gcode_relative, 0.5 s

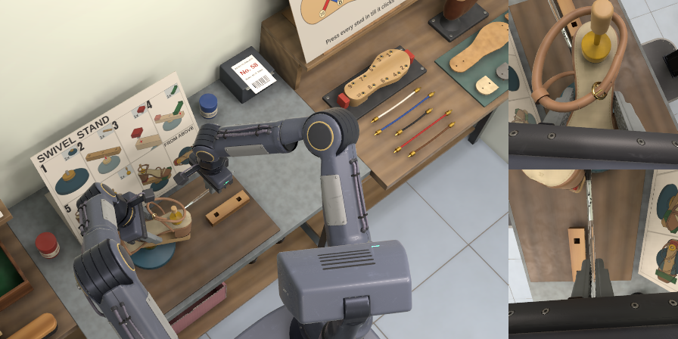R 531 -170 931, 1 0 -100, 100 8 1, 5. L 526 9 926, -22 -45 -86, -90 44 0, 52. Base. Camera -161 325 2590, 35 -32 -88, -62 -78 4

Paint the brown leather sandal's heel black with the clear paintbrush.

T1 G91 G1 X-28.0 Y-8.8 Z1.4 A0.0 B-0.3 C-16.1 S0.0
T2 G91 G1 X-0.6 Y0.1 Z0.3 A0.0 B0.0 C0.0 S32.5
